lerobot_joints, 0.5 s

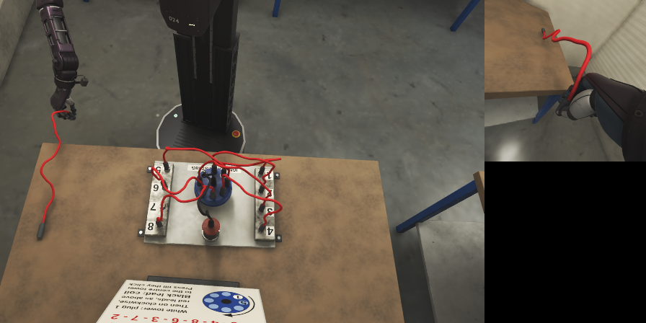R joints 36 76 -72 109 27 -40 89, 430 -334 905, 4 21 -98, 92 -39 -5, 9, tips 11 30 105, 18 51 107, 2 53 109, -8 34 55, -18 33 50. Torso joints 781. Base. Camera 981 387 2069, -44 -6 -90, -29 95 8
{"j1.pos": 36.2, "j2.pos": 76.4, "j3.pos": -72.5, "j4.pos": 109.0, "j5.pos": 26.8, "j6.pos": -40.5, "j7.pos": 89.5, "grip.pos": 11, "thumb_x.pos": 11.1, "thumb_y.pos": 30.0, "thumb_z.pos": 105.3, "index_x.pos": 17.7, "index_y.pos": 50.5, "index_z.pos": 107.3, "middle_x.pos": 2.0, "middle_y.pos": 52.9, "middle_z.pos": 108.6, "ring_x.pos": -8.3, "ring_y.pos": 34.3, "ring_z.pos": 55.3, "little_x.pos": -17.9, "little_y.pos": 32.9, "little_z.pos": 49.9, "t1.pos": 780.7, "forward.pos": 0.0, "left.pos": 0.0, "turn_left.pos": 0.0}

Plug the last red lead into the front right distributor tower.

{"j1.pos": 51.7, "j2.pos": 77.1, "j3.pos": -70.1, "j4.pos": 97.2, "j5.pos": 61.5, "j6.pos": -49.2, "j7.pos": 50.3, "grip.pos": 0, "thumb_x.pos": 12.2, "thumb_y.pos": 52.9, "thumb_z.pos": 96.1, "index_x.pos": 16.9, "index_y.pos": 39.9, "index_z.pos": 103.8, "middle_x.pos": 4.0, "middle_y.pos": 40.6, "middle_z.pos": 103.3, "ring_x.pos": -8.3, "ring_y.pos": 34.3, "ring_z.pos": 55.3, "little_x.pos": -17.7, "little_y.pos": 32.9, "little_z.pos": 49.5, "t1.pos": 780.6, "forward.pos": 0.0, "left.pos": 0.0, "turn_left.pos": 0.0}
